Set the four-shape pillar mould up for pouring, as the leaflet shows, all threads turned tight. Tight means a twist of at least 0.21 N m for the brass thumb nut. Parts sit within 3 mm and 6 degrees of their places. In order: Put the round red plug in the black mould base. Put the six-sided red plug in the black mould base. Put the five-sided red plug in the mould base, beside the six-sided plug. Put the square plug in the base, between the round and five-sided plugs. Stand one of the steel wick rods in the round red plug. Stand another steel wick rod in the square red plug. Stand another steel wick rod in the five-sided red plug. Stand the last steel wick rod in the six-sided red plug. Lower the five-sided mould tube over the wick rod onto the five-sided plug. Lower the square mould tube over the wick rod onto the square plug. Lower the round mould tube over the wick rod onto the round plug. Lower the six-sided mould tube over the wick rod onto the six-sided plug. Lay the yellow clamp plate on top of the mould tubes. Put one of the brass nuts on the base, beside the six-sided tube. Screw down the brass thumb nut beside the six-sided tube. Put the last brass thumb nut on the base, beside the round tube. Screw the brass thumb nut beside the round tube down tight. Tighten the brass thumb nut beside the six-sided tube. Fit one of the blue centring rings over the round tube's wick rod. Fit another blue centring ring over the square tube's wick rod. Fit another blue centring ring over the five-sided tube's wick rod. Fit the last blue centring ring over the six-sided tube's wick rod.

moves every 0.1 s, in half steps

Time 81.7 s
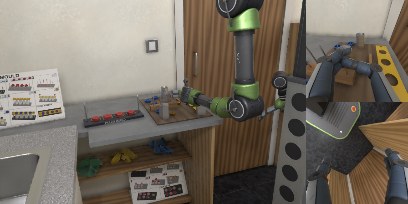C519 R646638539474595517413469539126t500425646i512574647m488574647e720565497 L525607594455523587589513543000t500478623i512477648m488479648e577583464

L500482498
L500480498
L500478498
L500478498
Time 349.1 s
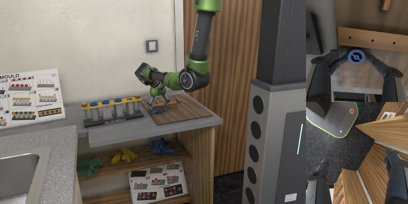C519 R636618526480595523427469561126t500425646i512574647m488574647e696545465 L498622571500600499594500535047t500533645i512469647m488469647e536562499

L500498498500442500500
hold
hold
hold
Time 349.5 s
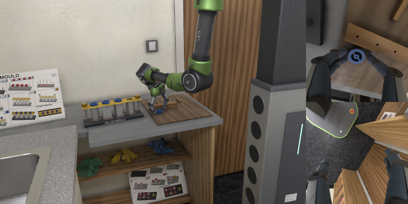C519 R636618526480595523427469561126t500425646i512574647m488574647e696545465 L498622571501600499586500552047t500533645i512469647m488469647e538563496

hold
hold
Lt500496500i500504500m500505500
Lt500495500i500505500
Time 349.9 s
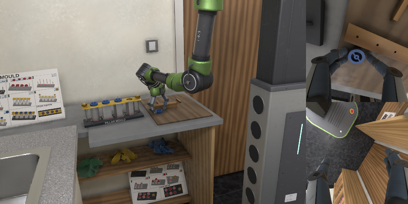C519 R636618526480595523427469561126t500425646i512574647m488574647e696545465 L498622571501600500586500552043t500531645i512470647m488471647e538563496

Li500505500m500505500
Lt500495500i500505500m500505500
Lt500495500i500505500m500505500
Lt500501500i500505500m500501500
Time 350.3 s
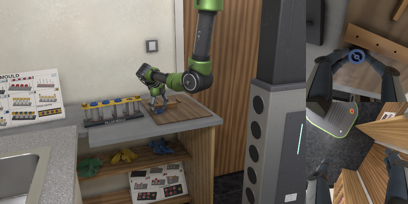C519 R636618526480595523427469561126t500425646i512574647m488574647e696545465 L498622571501600500586500552035t500527646i512475647m488475647e538563496

Lt500499500i500501500m500501500
L500498500500498500500t500495499i500503499m500505499
Lt500489497i500505498m500508498
Lt500488497i500507498m500509498
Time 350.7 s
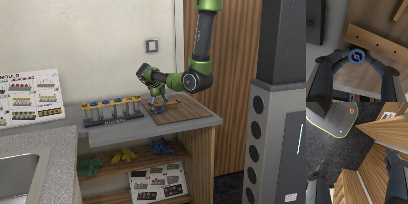C519 R636618526480595523427469561126t500425646i512574647m488574647e696545465 L498622571501600499585500552033t500526645i512476647m488476647e538563496

Li500508498m500509497
Lm500510497
L500498498
L500490498t500489497i500509498
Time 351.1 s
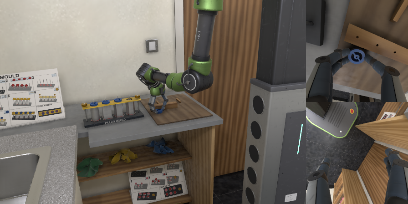C519 R636618526480595523427469561126t500425646i512574647m488574647e696545465 L498622571501600500585500552032t500525645i512476647m488476647e538563496

L500476496m500510497
L493452491500490502500
L485430487498480502500
L471414482498468502500t500488496m500511497
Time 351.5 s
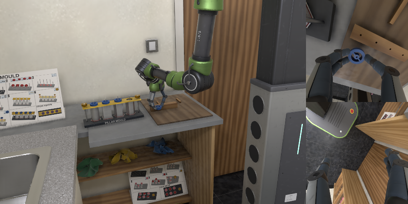C519 R636618526480595523427469561126t500425646i512574647m488574647e696545465 L497614570500600499582501558032t500525645i512477647m488476647e539563495

L461408481498462502500
L447410484500458502500
L437414487500458502500
L421422489500458500500
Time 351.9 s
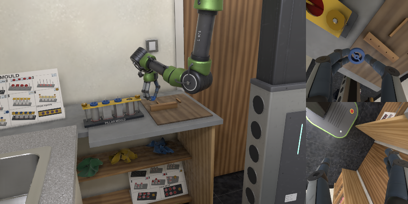C519 R636618526480595523427469561126t500425646i512574647m488574647e696545465 L489601567499600499569501573032t500525645i512476647m488476647e537563495

L408432492500458498500
L400444494502458498500
L400458492502460500500
L416472491502466500500
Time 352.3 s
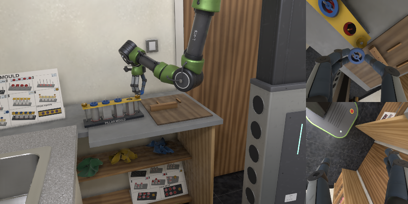C519 R636618526480595523427469561126t500425646i512574647m488574647e696545465 L474592566501600500549500587032t500525645i512476647m488476647e529561500

L434484493500474502500
L462492495500484502500
L482496497
hold
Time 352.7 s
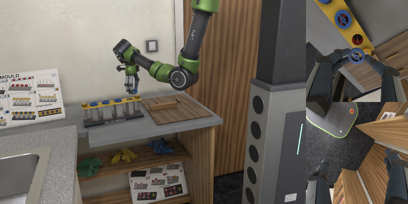C519 R636618526480595523427469561126t500425646i512574647m488574647e696545465 L465590565500600500539500592032t500525645i512476647m488476647e525560501

hold
hold
L490500505
L477500510
L467502515
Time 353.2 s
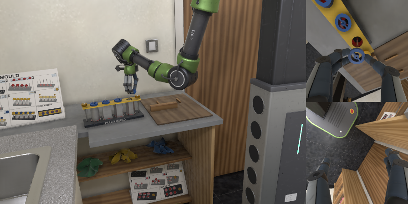C519 R636618526480595523427469561126t500425646i512574647m488574647e696545465 L463590567500600500539500592032t500525645i512476647m488476647e524559502

L465504513500502500500
L473514510
L484526505
L494534501
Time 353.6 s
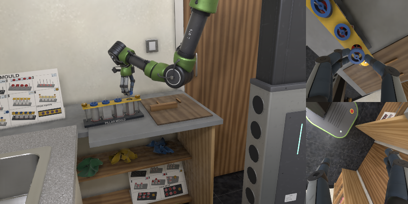C519 R636618526480595523427469561126t500425646i512574647m488574647e696545465 L459593568500600499540500592032t500525645i512476647m488476647e520558504

L498534500
L500526500
hold
Lt500489497i500510497
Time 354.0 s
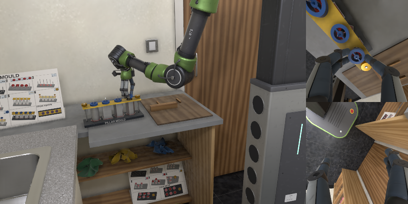C519 R636618526480595523427469561126t500425646i512574647m488574647e696545465 L458597569500600500540500592032t500525645i512476647m488476647e521558504

hold
L502498498
hold
hold
hold
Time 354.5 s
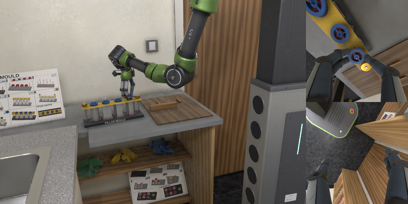C519 R636618526480595523427469561126t500425646i512574647m488574647e696545465 L459597569500600500540500592032t500525645i512477647m488476647e521558504

L502502496
L502506496
L500508496
L500508498
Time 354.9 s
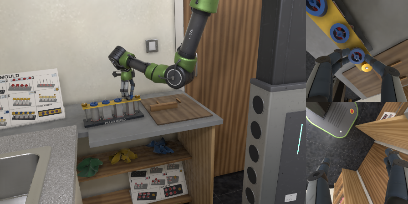C519 R636618526480595523427469561126t500425646i512574647m488574647e696545465 L459598568500600500540500592032t500525645i512477647m488476647e521558504

L500508498
L502508498
L502506498
hold
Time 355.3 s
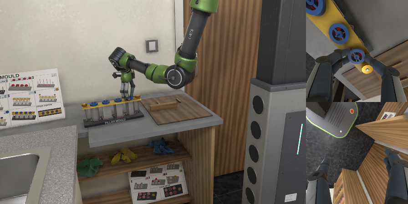C519 R636618526480595523427469561126t500425646i512574647m488574647e696545465 L459599568500600500540500592032t500525645i512477647m488476647e521558503

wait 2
Lt500492498i500507498m500508498
Lt500497499i500503499m500503499
Lt500501500i500499500m500499500
Lt500502500i500498500m500498500
Lt500503500i500497500m500497500
Lt500504500i500496500m500496500
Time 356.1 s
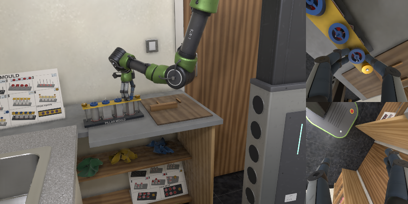C519 R636618526480595523427469561126t500425646i512574647m488574647e696545465 L459599568500600500540500592037t500528645i512474647m488474647e521558503

Lt500512500i500487500m500487500
Lt500515501i500484500m500484500
hold
Lt500506500
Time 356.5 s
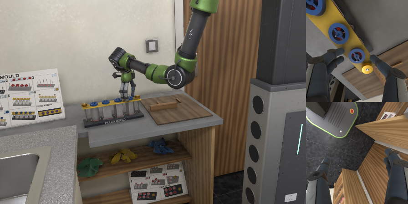C519 R636618526480595523427469561126t500425646i512574647m488574647e696545465 L459599568500600500540500592065t500542646i512460647m488459647e521558503

hold
hold
L500496498i500499500
L502478498
L502456496
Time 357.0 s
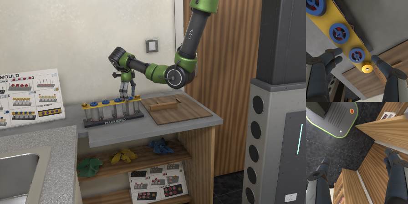C519 R636618526480595523427469561126t500425646i512574647m488574647e696545465 L459598568500600500540500592069t500544645i512457647m488457647e521558504

L513436487504500502500
L524424476508500505500
L539416461509498507500
L548412452509500509500
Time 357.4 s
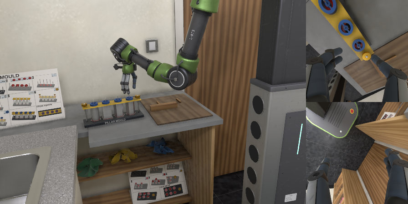C519 R636618526480595523427469561126t500425646i512574647m488574647e696545465 L462586565497600504539498592070t500544645i512457647m488457647e524559501

L555410446509500511500
L557416446509500511500
L552428454507500509500
L543444461505500506500
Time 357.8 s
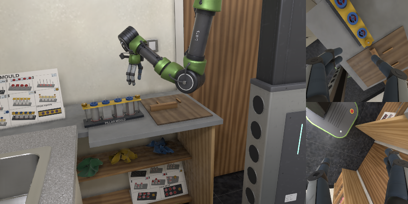C519 R636618526480595523427469561126t500425646i512574647m488574647e696545465 L471573557491599509539495592070t500544645i512457647m488457647e531562496

L528464474
hold
hold
hold
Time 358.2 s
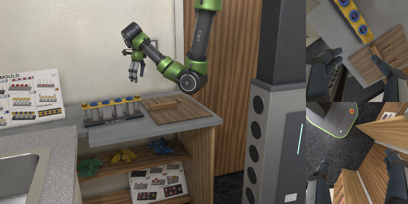C519 R636618526480595523427469561126t500425646i512574647m488574647e696545465 L473569554490599510539495592070t500544645i512457647m488457647e533562494

hold
hold
hold
hold
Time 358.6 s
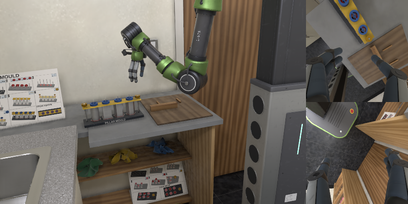C519 R636618526480595523427469561126t500425646i512574647m488574647e696545465 L473569554490599510539495592070t500544645i512457647m488457647e533562494

hold
hold
hold
hold
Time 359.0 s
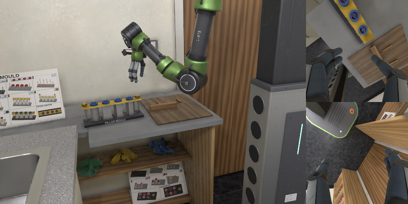C519 R636618526480595523427469561126t500425646i512574647m488574647e696545465 L473569554490599510539495592070t500544645i512457647m488457647e533562494

done
